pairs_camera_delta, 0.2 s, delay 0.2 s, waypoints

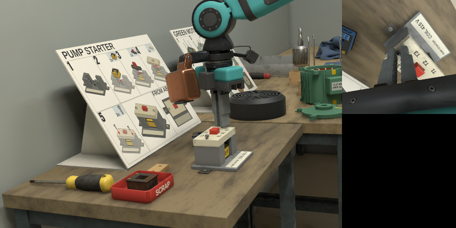R 113 15 1099, 9 97 21, 57 12 -81, 8. Camera 1090, -9 -97 -21

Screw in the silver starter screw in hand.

position x=+0 y=+0 z=+0 rotation rx=+2.9 ry=+32.2 rz=+6.7 grip=-8
